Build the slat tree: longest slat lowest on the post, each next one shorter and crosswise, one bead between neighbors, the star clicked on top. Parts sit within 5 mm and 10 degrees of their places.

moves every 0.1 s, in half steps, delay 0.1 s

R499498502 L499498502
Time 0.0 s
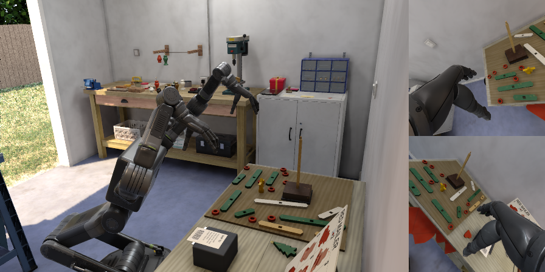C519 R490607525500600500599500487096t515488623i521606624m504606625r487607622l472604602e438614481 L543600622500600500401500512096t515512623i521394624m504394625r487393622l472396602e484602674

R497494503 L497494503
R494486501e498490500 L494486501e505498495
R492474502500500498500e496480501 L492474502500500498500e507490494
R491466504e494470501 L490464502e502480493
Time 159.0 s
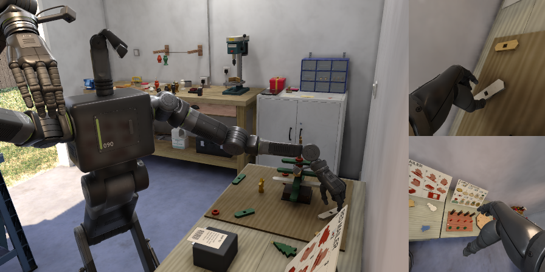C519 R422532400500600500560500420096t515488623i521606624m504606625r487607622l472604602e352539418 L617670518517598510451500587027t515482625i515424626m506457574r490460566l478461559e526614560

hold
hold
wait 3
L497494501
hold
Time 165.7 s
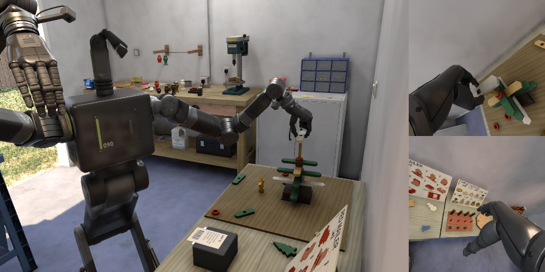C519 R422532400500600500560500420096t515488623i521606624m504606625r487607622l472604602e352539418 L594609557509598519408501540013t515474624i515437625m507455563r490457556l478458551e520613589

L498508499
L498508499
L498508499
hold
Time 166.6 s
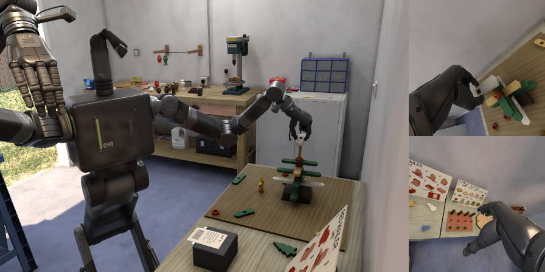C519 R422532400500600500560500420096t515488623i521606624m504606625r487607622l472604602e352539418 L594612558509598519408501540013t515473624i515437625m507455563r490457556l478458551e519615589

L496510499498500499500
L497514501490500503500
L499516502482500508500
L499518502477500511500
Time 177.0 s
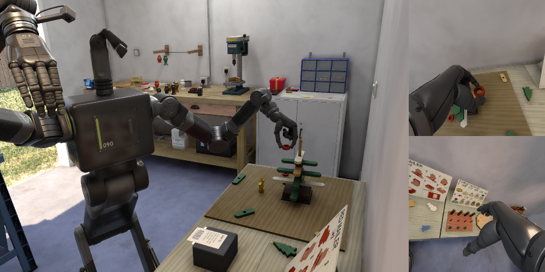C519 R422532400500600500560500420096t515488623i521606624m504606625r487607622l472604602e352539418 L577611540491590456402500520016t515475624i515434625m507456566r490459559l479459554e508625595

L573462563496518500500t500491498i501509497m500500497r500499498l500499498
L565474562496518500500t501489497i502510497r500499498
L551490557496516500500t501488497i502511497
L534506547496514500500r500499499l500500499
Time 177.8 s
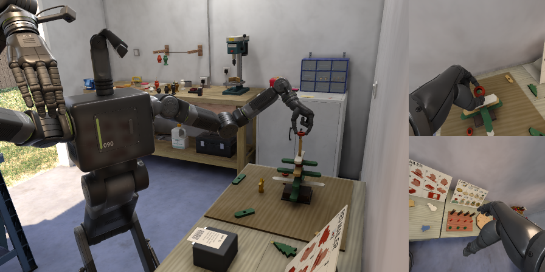C519 R422532400500600500560500420096t515488623i521606624m504606625r487607622l472604602e352539418 L595606559480586454408500539015t515475624i515435625m507456563r490457556l478458551e519608597

Lt500496499i500504499m499500500
Lm500500501r500501501l501500501
Lt501496499m500501502l501501502
L496498500m500500502r500501502
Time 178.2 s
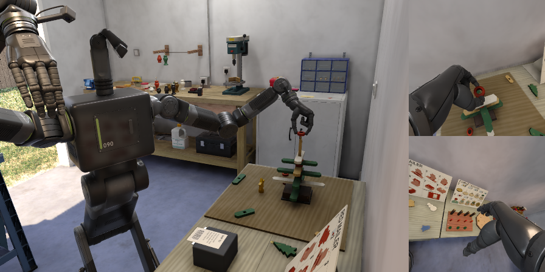C519 R422532400500600500560500420096t515488623i521606624m504606625r487607622l472604602e352539418 L595606559480587454408500539016t515476624i515434625m507455564r490457557l478458551e519608597

hold
L496496499
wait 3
L499502497
L499506497
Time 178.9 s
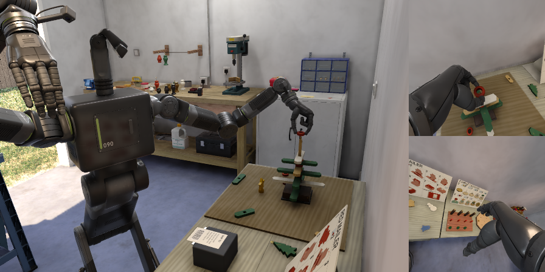C519 R422532400500600500560500420096t515488623i521606624m504606625r487607622l472604602e352539418 L595606559480587454408500539016t516476624i515434625m506456565r490458558l479459553e519608597

L498508499
L498508499
L498508499
L498508499
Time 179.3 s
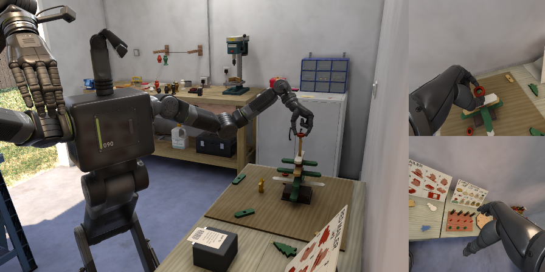C519 R422532400500600500560500420096t515488623i521606624m504606625r487607622l472604602e352539418 L595608559480587454408500539016t516476624i515434625m506456565r490458558l479459553e518609597

L498508499
L499508497
L499508497
L498508499
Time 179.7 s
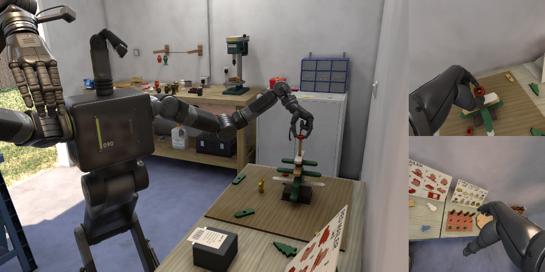C519 R422532400500600500560500420096t515488623i521606624m504606625r487607622l472604602e352539418 L595610559480587454408500539016t516476624i515434625m506456565r490458558l479459553e518610597

L498508499
L498506499
hold
Lt499495499m500500501
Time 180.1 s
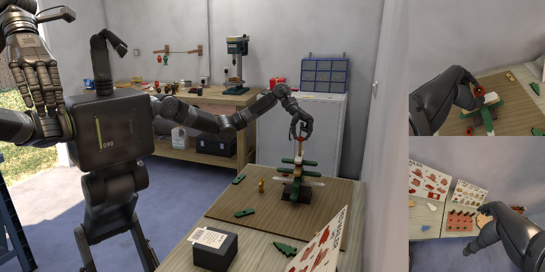C519 R422532400500600500560500420096t515488623i521606624m504606625r487607622l472604602e352539418 L595612559480587454408500539016t516476624i515434625m506456565r490458558l479459553e517611597

hold
hold
L499512497
L499528497
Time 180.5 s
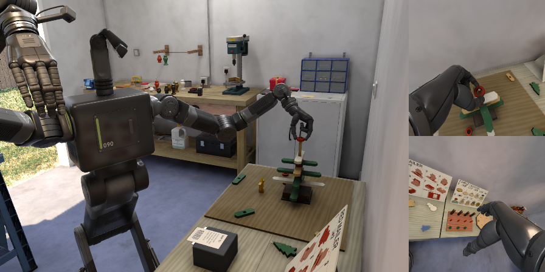C519 R422532400500600500560500420096t515488623i521606624m504606625r487607622l472604602e352539418 L595612559480587454408500539016t515475624i515434625m507456566r490458558l479459553e517612597

L498548499
L498558499
L498558499
L498548499
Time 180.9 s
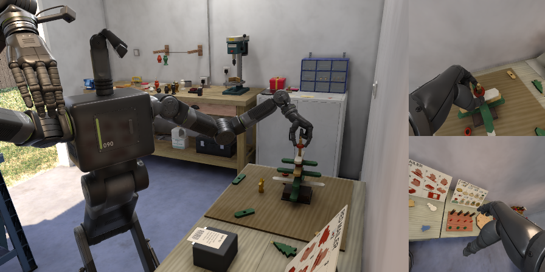C519 R422532400500600500560500420096t515488623i521606624m504606625r487607622l472604602e352539418 L595621559480587454408500539016t515475624i515434625m507456566r490458558l479459553e515616596

L498530499
L498516499
L498504499
hold
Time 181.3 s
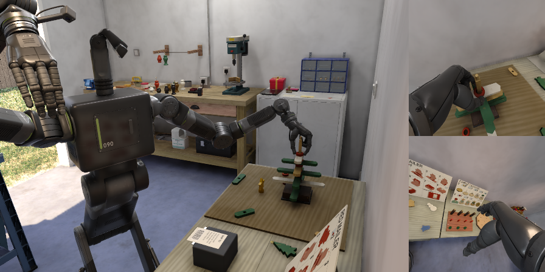C519 R422532400500600500560500420096t515488623i521606624m504606625r487607622l472604602e352539418 L595629559480587454408500539016t515475624i515434625m507456566r490458558l479459553e512620595

hold
Lt501498500i501503500
Lt500501500i500501500
L498496499i500499500
Lt500502500i500498500
L498494499t500502500i500497500
L499490502t500503500i500497500
L504480508t500504500i500494500m500500502r500500502l500500502
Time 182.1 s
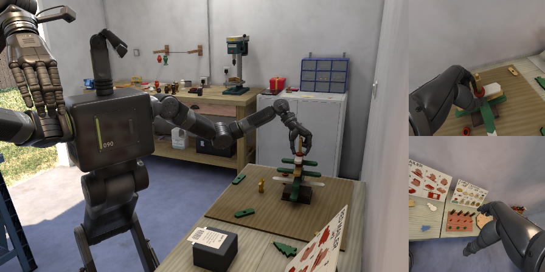C519 R422532400500600500560500420096t515488623i521606624m504606625r487607622l472604602e352539418 L595629559480587454408500539019t515477624i515432625m507456566r490458558l479459553e512620595

L505474515i500494500m500501505
L507476526m500500506l501502503
L504484536m500500505r500500502l501502503
L492492544497502501500t500501500m500500504l501501503
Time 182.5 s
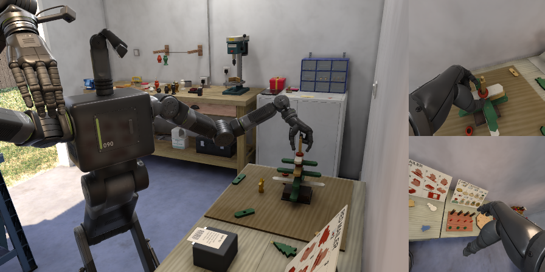C519 R422532400500600500560500420096t515488623i521606624m504606625r487607622l472604602e352539418 L596625562480587454408500539025t515481624i515425625m507456570r490458560l478460555e514617596

L473500550r500500502l500500502
L455512554497504501500r500500502l500500502
L440522553497506501500r500500502
L430534551495506502500r500500502l500500502
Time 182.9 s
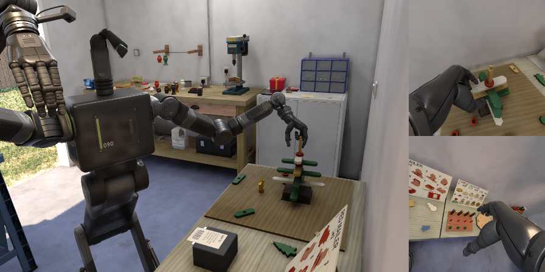C519 R422532400500600500560500420096t515488623i521606624m504606625r487607622l472604602e352539418 L592626573479586453408500540026t515482624i515425625m507456574r490458563l479461558e511618599

L424542549495506502500
L419552547497506503500r500501501
L418560544497508503500r500501501e428540523
L415566541497508503500e421534529
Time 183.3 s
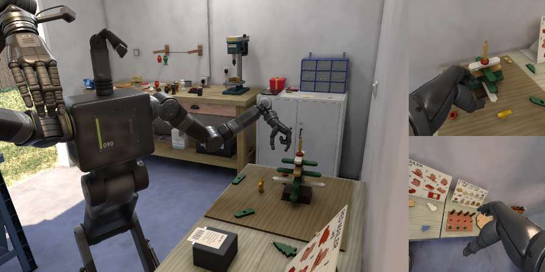C519 R422532400500600500560500420096t515488623i521606624m504606625r487607622l472604602e352539418 L576634583476584451410500544026t515482624i515424625m507456574r490458565l478461560e500627602

L415568539495508502500r500501501e421530524
L417568534495506502500e418522525
L420570532496506505500e420518520
L421570529497506503500e429520508
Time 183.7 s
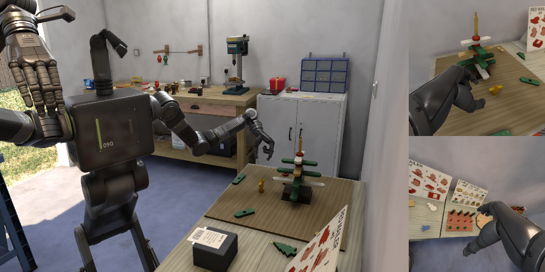C519 R422532401500600500560500420096t515488623i521606624m504606625r487607622l472604602e352539418 L557651593472581449412501548026t515482624i515424625m507456574r490460566l478461560e478635608

L425570526497506503500
L430564521497504503500
L439556520497504503500
L450546516
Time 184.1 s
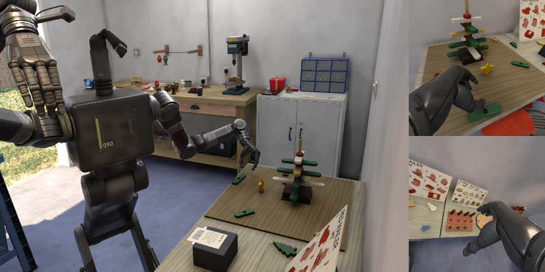C519 R422532401500600500560500420096t515488623i521606624m504606625r487607622l472604602e352539418 L543663598469580448414500551026t515482624i515424625m507456574r490460566l478461560e469638608

L462536511
L480520503500502500500
L494506500
hold
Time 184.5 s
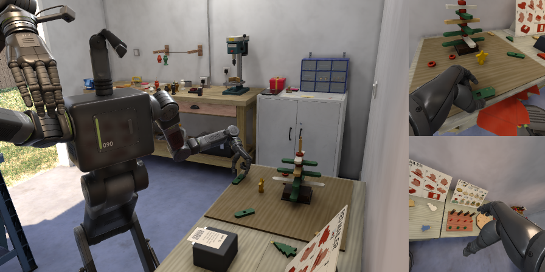C519 R421532401500600500560500420096t515488623i521606624m504606625r487607622l472604602e352539418 L535671601468579448415500552026t515482624i515424625m507456574r490460566l478461560e463639607

hold
hold
hold
L501510498t500496500i500505500
L501522496
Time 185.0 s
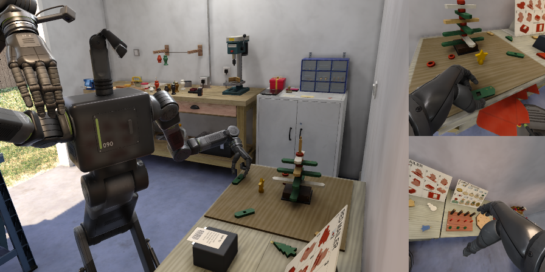C519 R422532401500600500560500420096t515488623i521606624m504606625r487607622l472604602e352539418 L535671601468579448415500553026t515482624i515424625m507456574r490460566l478461560e463639607

L501526496500498500500i500505500
L501520496t500496500i500505500
L499514497i500505500
L499506497t500497500i500505500
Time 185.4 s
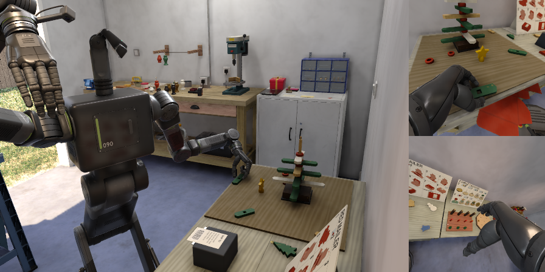C519 R422532401500600500560500420096t515488623i521606624m504606625r487607622l472604602e352539418 L535676600468579447415500552020t515478624i515430625m507456574r490460566l478461560e463640606

L501502498t500497500i500505500
Lt500497500i500505500
L501498498t500501500i500501500
Lt501494499i501506498m500500499r500500499l500500499
L499494497t501487497i502512496m500500497r500500497l501500497
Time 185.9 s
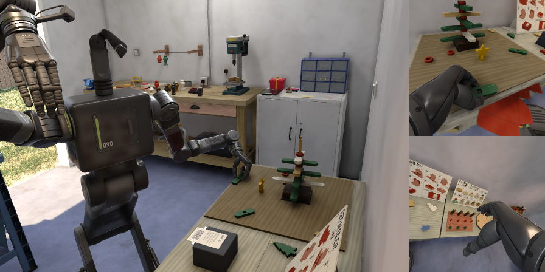C519 R421532401500600500560500420096t515488623i521606624m504606625r487607622l472604602e352539418 L535677600468579447415500552015t515475624i515435626m507456574r490460566l478461560e463640606

L501488498t501488497
L501476498t500493499i500505499m500500497r500500497l501499497
L501468496500498500500m500500497r500500497l501499497
L504462489500490500500m500500497
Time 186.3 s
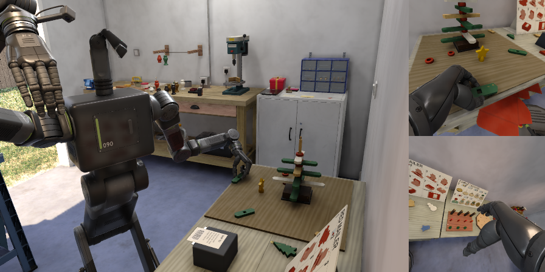C519 R422532401500600500560500420096t515488623i521606624m504606625r487607622l472604602e352539418 L535675600468579447415500552013t515474624i516436625m507456571r490460563l479461557e463640606

L508458477499478502500i501506498m500500497r500500497l500500498
L514452467499468502500m500500497r500500497l500500498
L519450460498462499500
L524446451498460499500m500500497r500499498l500499498
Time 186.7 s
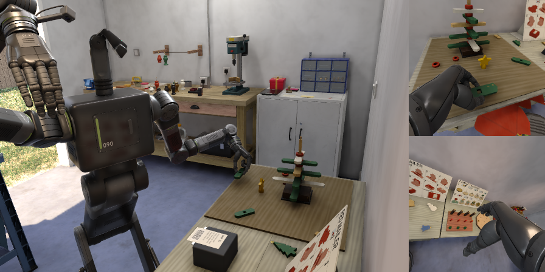C519 R422532401500600500560500420096t515488623i521606624m504606625r487607622l472604602e352539418 L537667597475579443408500540014t515474624i515436625m507456567r490460560l479460554e459642604

L528444446497460501500
L532440441497460501500t501493498i501507498m500499498e497524456
L535438438498460499500i501506499m500499498r499499499l500499499e508522456
L541434436498460499500i501507498e518520458
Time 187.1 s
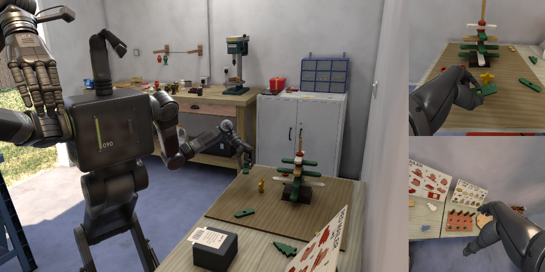C519 R421532401500600500560500420096t515488623i521606624m504606625r487607622l472604602e352539418 L543655586492578438401500512014t515474624i515436625m507456565r491459558l479459552e456647596

L543430435498460499500t501491498i501509498e529516462
L547426436496460499500t501490498i501511497r500499499e543512465
L549424437496460499500t501488497i501512496e558506464
L551424442497462501500t501486497i502514496r500499499
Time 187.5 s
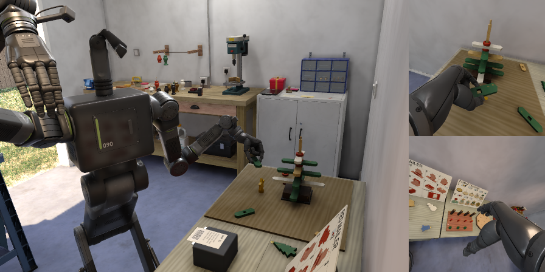C519 R421532400500600500560500420096t515488623i521606624m504606625r487607622l472604602e352539418 L552641573511577437401501483014t515474624i515436625m507455563r490458557l478459551e461650588

L552422445497462501500t502484496i503515495r500499499
L555420450498460499500
L555418454498460499500
L556422463500460500500
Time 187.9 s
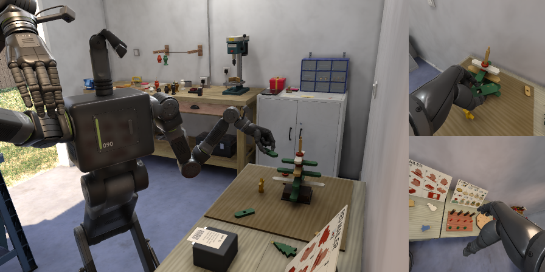C519 R422532400500600500560500420096t515488623i521606624m504606625r487607622l472604602e352539418 L564625562528576441410500457013t515474624i516436625m507455563r490457556l478459551e478649581

L557424468500460500500
L556432476502460501500
L556440482502460501500
L554452492502460501500t501487497i501512497
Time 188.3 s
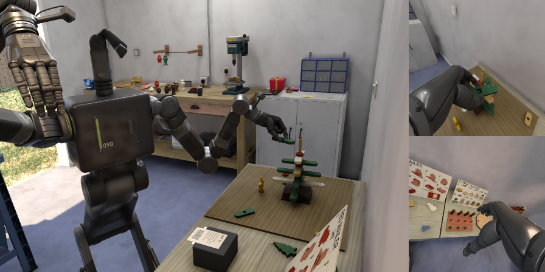C519 R422532400500600500560500420096t515488623i521606624m504606625r487607622l472604602e352539418 L576610556543576452426500433013t515474624i516436625m507455563r490457556l478459551e499641577

L552466498502462501500t501493498i500507498m500500499
L549484505501464503500t501494499i500506499
L543498511501468503500t501495499m499500500
L533512514503474503500t501494499m500500501
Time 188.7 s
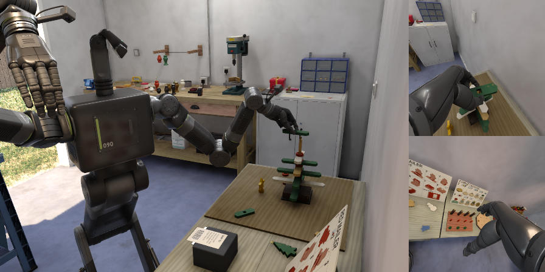C519 R422532400500600500560500420096t515488623i521606624m504606625r487607622l472604602e352539418 L588603555554577466447500415014t515474624i515436625m507455562r490457556l478459551e511632573

L520520514503478503500r500500501
L510514508
L501504503500496500500
L498498499
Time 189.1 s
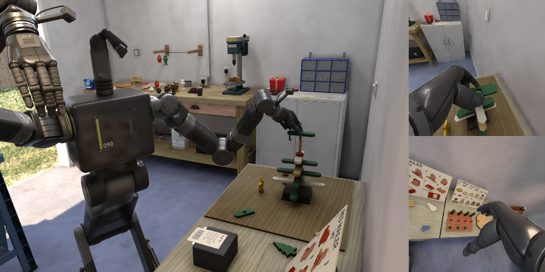C519 R422532400500600500560500420096t515488623i521606624m504606625r487607622l472604602e352539418 L594606558556579476461500408014t516474624i515436625m507455563r490457557l478459551e513630571

hold
hold
L497502501
L499504502
L499506502
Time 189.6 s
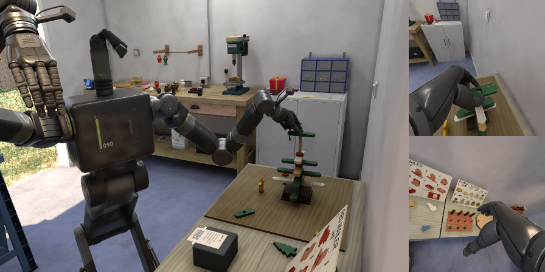C519 R422532400500600500560500420096t515488623i521606624m504606625r487607622l472604602e352539418 L594607558557579476461500408014t516474624i515436625m507455563r490457557l478459551e513630571

L497508501
L498508499
L498508499e495504507
L498508499
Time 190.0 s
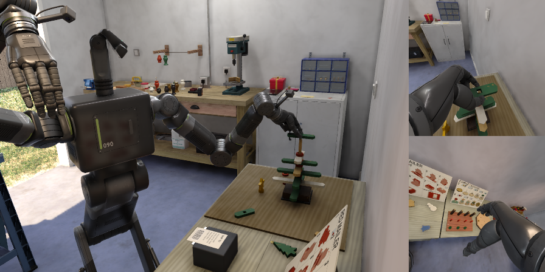C519 R422532400500600500560500420096t515488623i521606624m504606625r487607622l472604602e352539418 L594609559557579476461500408014t516474624i515436625m507455563r490457557l478459551e512632571

L497508501
L498506499
L498506499
L498508499t499494499
